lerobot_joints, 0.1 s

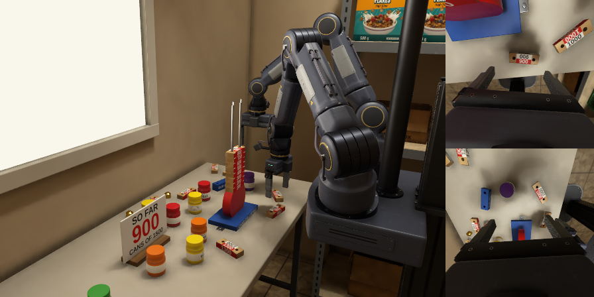R joints -14 32 -13 102 -17 49 101, 462 -199 222, 0 0 -100, -100 -8 0, 107. L joints -53 61 -11 107 -10 28 44, 324 -82 103, 0 1 -100, -20 -98 -1, 107. Torso joints 577. Base. Camera -49 1068 626, 44 -85 -30, -89 -46 1
{"right_j1.pos": -14.2, "right_j2.pos": 32.0, "right_j3.pos": -13.1, "right_j4.pos": 102.5, "right_j5.pos": -17.5, "right_j6.pos": 48.6, "right_j7.pos": 100.6, "right_grip.pos": 97, "left_j1.pos": -52.7, "left_j2.pos": 60.9, "left_j3.pos": -10.8, "left_j4.pos": 106.5, "left_j5.pos": -9.6, "left_j6.pos": 28.4, "left_j7.pos": 43.9, "left_grip.pos": 97, "t1.pos": 576.6, "forward.pos": 0.0, "left.pos": 0.0, "turn_left.pos": 0.0}

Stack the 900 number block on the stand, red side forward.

{"right_j1.pos": -14.2, "right_j2.pos": 32.0, "right_j3.pos": -13.1, "right_j4.pos": 102.5, "right_j5.pos": -17.5, "right_j6.pos": 48.6, "right_j7.pos": 100.5, "right_grip.pos": 97, "left_j1.pos": -52.4, "left_j2.pos": 65.5, "left_j3.pos": -10.5, "left_j4.pos": 103.7, "left_j5.pos": -9.0, "left_j6.pos": 26.4, "left_j7.pos": 44.6, "left_grip.pos": 97, "t1.pos": 576.7, "forward.pos": 0.0, "left.pos": 0.0, "turn_left.pos": 0.0}
